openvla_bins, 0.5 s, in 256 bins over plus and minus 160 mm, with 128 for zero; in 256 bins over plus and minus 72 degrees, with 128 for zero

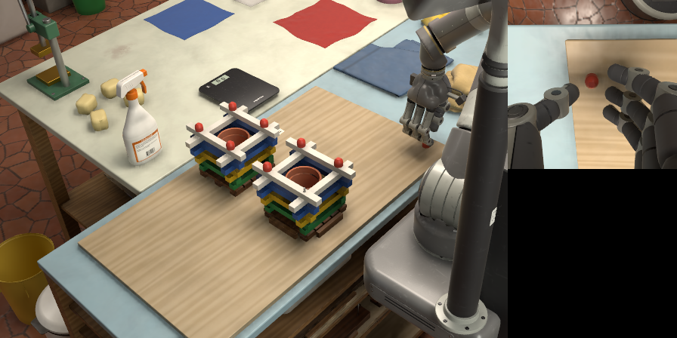R 469 -106 1893, 8 76 64, -75 47 -46, 33, tips 0 -29 176, 30 27 178, 0 27 178, -30 27 178. Base. Camera 1244, -9 -76 -64

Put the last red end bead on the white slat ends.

130 144 142 128 128 128 55 128 128 128 128 128 128 128 128 128 128 128 128 128 128 128
